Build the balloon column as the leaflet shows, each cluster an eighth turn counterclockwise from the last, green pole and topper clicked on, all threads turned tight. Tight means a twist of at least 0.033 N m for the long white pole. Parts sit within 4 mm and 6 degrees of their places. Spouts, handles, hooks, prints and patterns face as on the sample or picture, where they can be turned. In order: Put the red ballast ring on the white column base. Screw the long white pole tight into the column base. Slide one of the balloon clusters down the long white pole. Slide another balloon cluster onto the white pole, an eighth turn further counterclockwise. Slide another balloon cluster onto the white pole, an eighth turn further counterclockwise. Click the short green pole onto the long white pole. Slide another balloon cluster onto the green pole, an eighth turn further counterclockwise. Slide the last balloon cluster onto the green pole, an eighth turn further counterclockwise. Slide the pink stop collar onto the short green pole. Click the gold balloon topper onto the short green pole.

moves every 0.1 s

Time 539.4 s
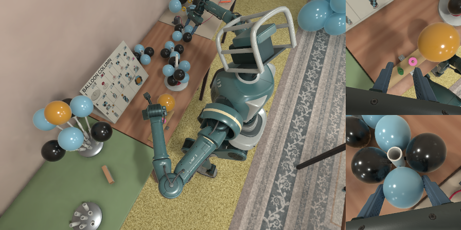C563 R529771562457586472444499583070e598720518 L477743376490591541597500524040e499701281

R493456471500495500500
R493456468499494500500
R492457466499493500500
R492458465499493500500
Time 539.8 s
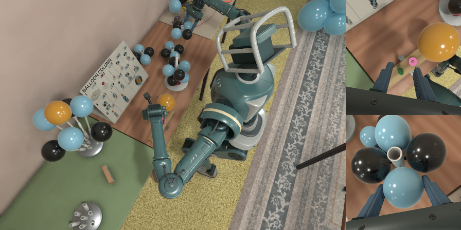C563 R526755551459586469439499579070e605715519 L477743376490591541597500524040e499701281

R492460463499492500500
R492461462500492500500
R492463461500493500500
R492464460499493500500
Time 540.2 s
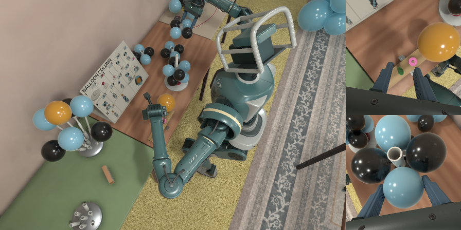C563 R523738535463586465430499572070e606711520 L477743376490591541597500524040e499701281

R492466458499493501500
R492467457499493501500
R492470455499493500500
R491472453500493500500
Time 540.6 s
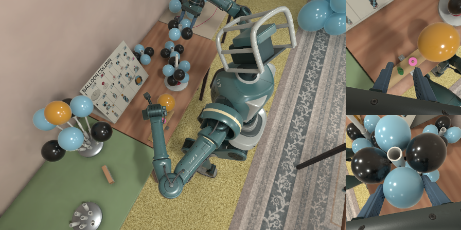C563 R519722515467586461423500564070e602709520 L477743376489591541597500524040e499701281

R491476452500493500500
R492480450499493500500
R493485449499493500500
R493489448500493500500
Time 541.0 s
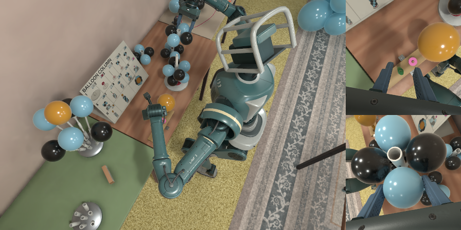C563 R516714494471586457417500556070e593708520 L477743376489591541597500524040e499701281

R493495447500493500500
R493499449499493500500
R495501460499494500500
R497501472499496500500
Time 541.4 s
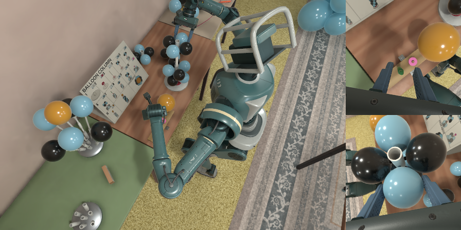C563 R513713476475586455412500548070e583709518 L477743376490591541597500524040e499701281

R499501486
hold
hold
hold
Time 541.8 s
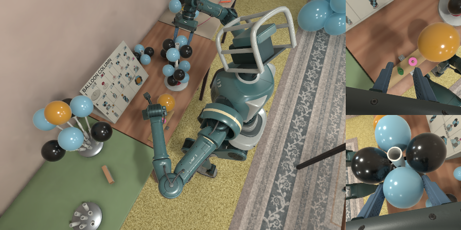C563 R512713471476586454411500546070e582709518 L477743376490591541597500524040e499701281

hold
hold
R499506500 L500510500
R499513499e506502501 L500520500
R500520499 L500530500
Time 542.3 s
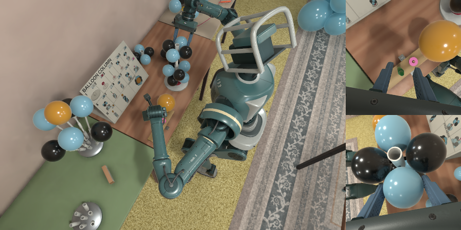C563 R512716471477586454411500546070e583710518 L477747376490591541597500524040e499702281

R500523500 L500533500
R500528501 L500533500
R500532500 L500529500
R500534500 L500524500
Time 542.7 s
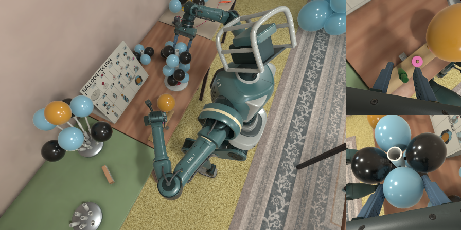C563 R512727471477586454411500546070e587714518 L476760376490591541597500524040e499705281

R500533500 L500519500500500500461
R500526500 L500512500
R500518500
R500508500 L500501500
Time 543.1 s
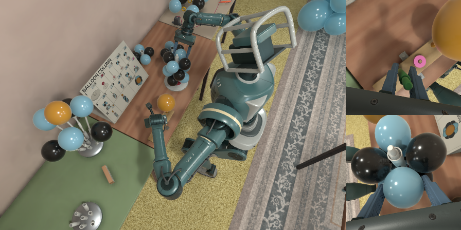C563 R512738471476586454411500546070e591718518 L476766376490591541597500524017e499706281

R500503500
hold
hold
R500500500501501500521 L500492500
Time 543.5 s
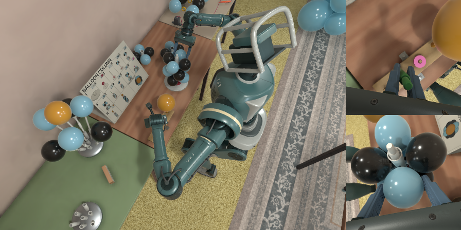C563 R512739471476586454411500546070e591718518 L476766376490591541597500524014e499706281

L499483501
L496473508
R501500502 L493466516
R504497509 L491461525500498500500
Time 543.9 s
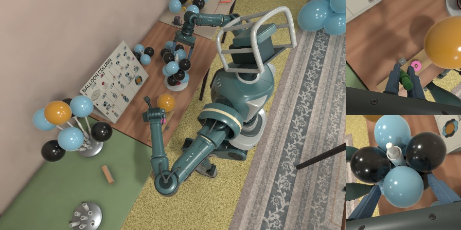C563 R512739471476586455412500547091e591718518 L475756379490591541597500524014e496705283

R509495519 L491459531500496500500
R510496530500505500500 L493458535500496500500e469492534
R510500539500510499500 L495459538500496500500e469488538
R506506544500514499500 L497461540500495500500
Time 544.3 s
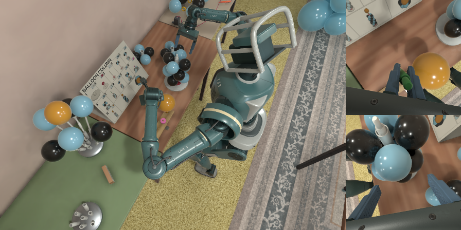C563 R516738485472586458416500555091e599716519 L472736395487591540595500530014e484702297

R502513544500517499500 L500464541500495500500
R498518544501519499500 L503465542500495501500
R497521543501520499500 L506467543501496501500
R495524542501520500500 L510469544501496500500
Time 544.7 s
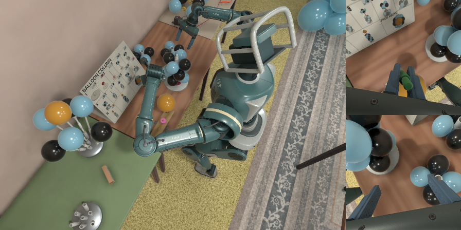C563 R516744501464587466432501573091e608714519 L473723410484591540593501536014e474695318

R493526541501520500500 L514472544500495500500
R491528538501519499500 L518474545500495500500
R491528536501519499500 L521477545500496500500e500475552
R492525529501516499500 L524480545501496500500
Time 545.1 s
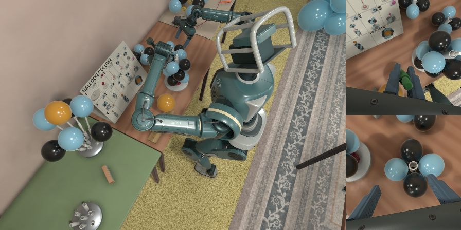C563 R513755517457587477455501589091e610716518 L480712429482591538591500542014e472686340

R493518521501512500500 L527482544501495501500
R496510511501506500500 L530485543501495500500
L532486542500496500500
R500500500 L532488541500496500500
